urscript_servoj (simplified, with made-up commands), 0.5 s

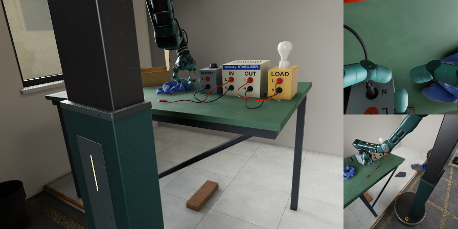R joints -34 37 61 -22 -112 -32, 537 259 79, 31 18 -93, 38 87 30, 26, tips 0 -22 136, 18 11 136, -19 11 136. Torso joints 813. Base. Camera -435 -523 305, 70 65 -30, 66 -74 -8
servoj([-0.5920, 0.6490, 1.0618, -0.3786, -1.9483, -0.5606])
rq_move(210)
set_thumb([0.000, -0.022, 0.136])
set_index([0.018, 0.011, 0.136])
set_middle([-0.019, 0.011, 0.136])
set_torso([0.813])
set_base([0.000, 0.000, 0.0000])

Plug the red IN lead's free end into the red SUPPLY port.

servoj([-0.7443, 0.7462, 0.8023, -0.4938, -1.9016, -0.7420])
rq_move(211)
set_index([0.019, 0.010, 0.136])
set_middle([-0.019, 0.010, 0.136])
